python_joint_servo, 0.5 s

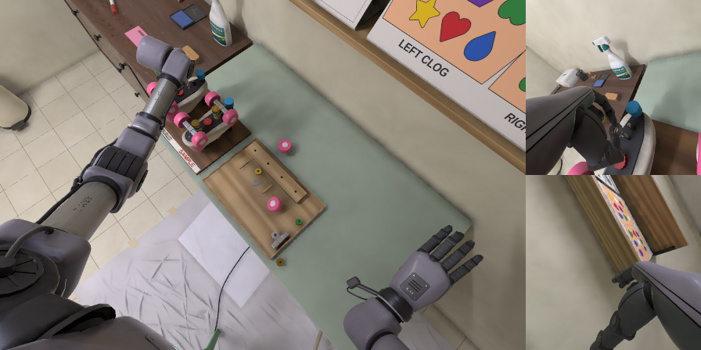R joints -26 0 136 123 21 -151, 444 -255 299, 75 -49 -44, 58 16 80, 96, tips 15 -12 123, 26 105 124, 5 106 125, -16 106 122, -40 102 103. L joints 29 30 61 10 -60 27, 588 592 176, 0 0 -100, -80 -60 0, 9, tips 15 -28 109, 22 -60 110, 5 -45 64, -12 -43 57, -28 -39 52. Torso joints 602. Base. Head 33 69. Camera 207 30 869, 30 20 -93, 54 -84 0
right.servo_j([-0.461, 0.006, 2.373, 2.153, 0.365, -2.635])
right.gripper.move(0.096)
right.move_thumb(0.015, -0.012, 0.123)
right.move_index(0.026, 0.105, 0.124)
right.move_middle(0.005, 0.106, 0.125)
right.move_ring(-0.016, 0.106, 0.122)
right.move_little(-0.040, 0.102, 0.103)
left.servo_j([0.514, 0.525, 1.070, 0.182, -1.047, 0.465])
left.gripper.move(0.009)
left.move_thumb(0.015, -0.028, 0.109)
left.move_index(0.022, -0.060, 0.110)
left.move_middle(0.005, -0.045, 0.064)
left.move_ring(-0.012, -0.043, 0.057)
left.move_little(-0.028, -0.039, 0.052)
torso.move(0.602)
base.move(0.000, 0.000, 0.000)
head.move(0.575, 1.201)

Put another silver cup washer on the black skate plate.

left.servo_j([0.519, 0.514, 1.026, 0.178, -1.006, 0.462])
left.gripper.move(0.000)
left.move_thumb(0.016, -0.033, 0.107)
left.move_index(0.022, -0.055, 0.108)
left.move_little(-0.027, -0.039, 0.052)
head.move(0.572, 1.200)
